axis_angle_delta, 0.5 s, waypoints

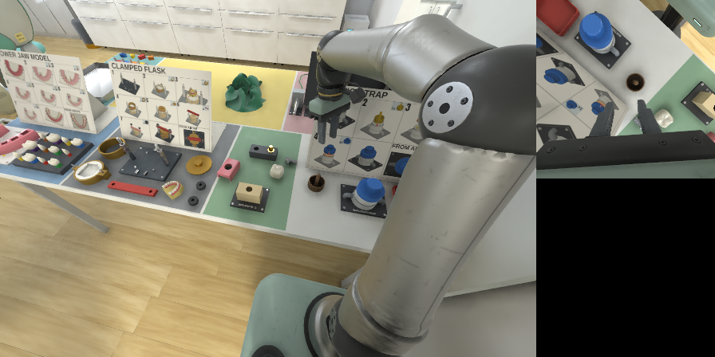R 498 95 199, -15 -17 -97, -73 68 0, 36. Camera 5 166 605, 59 13 -80, 22 -98 0

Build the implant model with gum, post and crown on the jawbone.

position: 3.9 10.1 -8.6; rotation: -0.23 0.11 0.97 34.2
